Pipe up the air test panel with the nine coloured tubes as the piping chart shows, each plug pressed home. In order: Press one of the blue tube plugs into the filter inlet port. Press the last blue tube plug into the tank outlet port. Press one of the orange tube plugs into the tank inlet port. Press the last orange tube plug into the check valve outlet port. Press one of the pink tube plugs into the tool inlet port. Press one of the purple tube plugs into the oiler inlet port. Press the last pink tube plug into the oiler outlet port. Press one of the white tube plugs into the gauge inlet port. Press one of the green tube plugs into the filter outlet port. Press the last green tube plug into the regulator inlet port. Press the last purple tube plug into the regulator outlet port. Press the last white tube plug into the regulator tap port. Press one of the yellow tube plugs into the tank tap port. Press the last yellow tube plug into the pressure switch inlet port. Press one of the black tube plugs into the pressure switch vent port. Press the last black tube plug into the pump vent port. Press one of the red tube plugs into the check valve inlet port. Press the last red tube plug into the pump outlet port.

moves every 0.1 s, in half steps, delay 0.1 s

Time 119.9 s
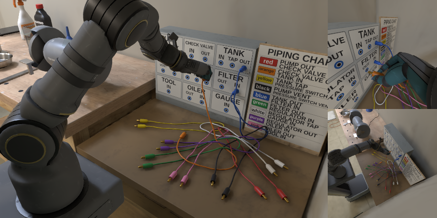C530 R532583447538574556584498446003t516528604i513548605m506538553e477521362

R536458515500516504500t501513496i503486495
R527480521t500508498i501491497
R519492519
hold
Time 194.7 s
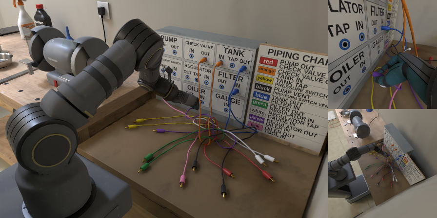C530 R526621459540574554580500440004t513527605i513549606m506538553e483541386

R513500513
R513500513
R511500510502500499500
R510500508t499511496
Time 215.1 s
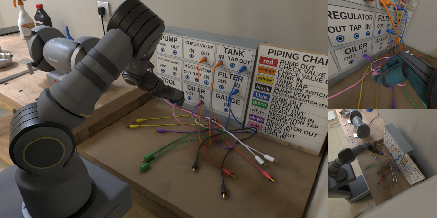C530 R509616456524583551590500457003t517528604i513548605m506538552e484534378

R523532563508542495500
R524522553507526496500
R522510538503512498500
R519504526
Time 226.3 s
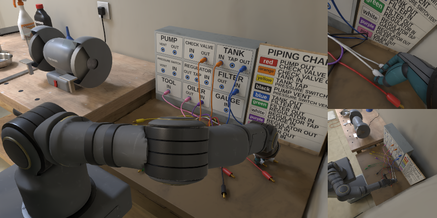C530 R570633398491596525587495550003t513528605i513549605m505536561e501559321

Rt501521492m500500497
Rm500500497
hold
Rm500500497
R501504502
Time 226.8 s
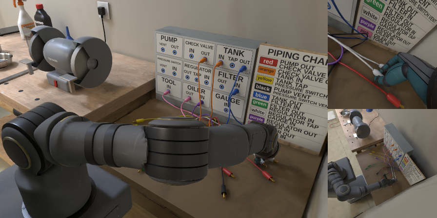C530 R570633398491596525587495550002t513528604i513549605m506537557e501559321

R501500502
R498494501500502500500m500500498
R487486501500510500500
R474480500500520500500t501517494i503484493m500500498
R458478498500530500500t501511497i502490496m500501498e478400533
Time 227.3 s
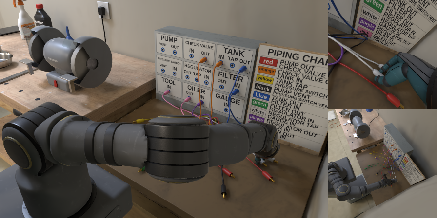C530 R569632398492596525588495547002t513529604i513549605m506537555e500553323

R450482496498536501500t501509498i501492497e476418522
R441486497498542501500e478450499
R431492496500550500500t501511497i501490497
R422492497502560499500t501513495i502488495
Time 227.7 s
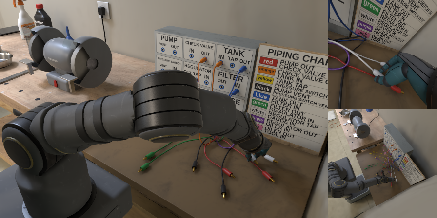C530 R560630397497597525596496527003t513528605i513549605m506538553e497542324

R416494499502566499500t502515494i503486494
R412494499502568499500t502517494i503483493
R409496498500568500500t502519493i503482492e507496526
R408498497500568500500t502520493i503481492e514504536
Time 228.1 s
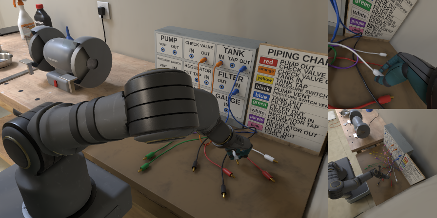C530 R546629397508596526599495490002t513529604i513549605m506538553e496541324

R408500497498570501500e520510547
R408500497498570501500t503519493i500480491e524514556
R408500497497570502500
R408500497497570502500
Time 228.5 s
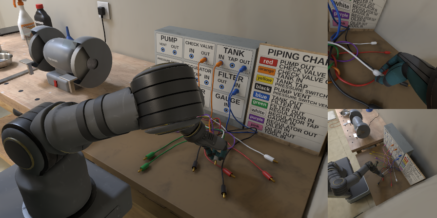C530 R531628396518596521588495452002t512529604i513549605m506538553e499543332

R408500497497570502500
R408500497498570501500
R408502497498570501500e510518576
R411502497498568504500e498498579
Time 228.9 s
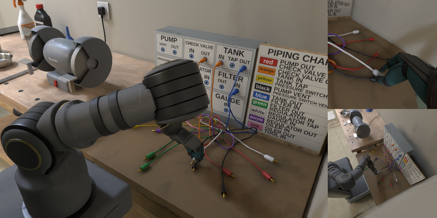C530 R516628395525596513562495421002t512529604i513549605m506538553e502546343

R416506499498562504500e490484577
R431510499498554504500e490490563
R450518499498538501500
R468524499498524501500t504519493i503482492
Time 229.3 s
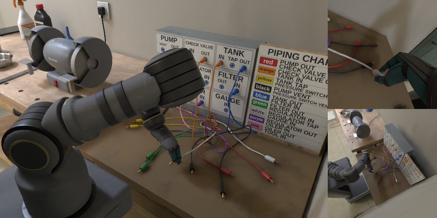C530 R503629394527596504531495405002t512529604i513549605m506538553e501545355

R486524500t503513496i502487495
R496520500t503508498i500491497
hold
R500504500501500502500t503509497
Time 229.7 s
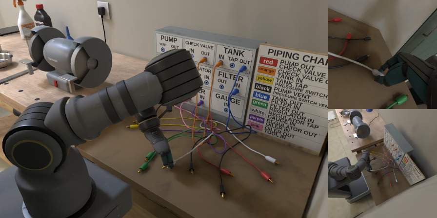C530 R500633394527596501524494403003t513528605i514549605m506538553e501547357

hold
hold
R500500500
hold
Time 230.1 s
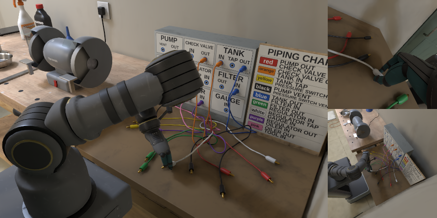C530 R500633394526596501524495403003t515528605i513549605m506538553e501547357

hold
Rt500509497
hold
R501500497
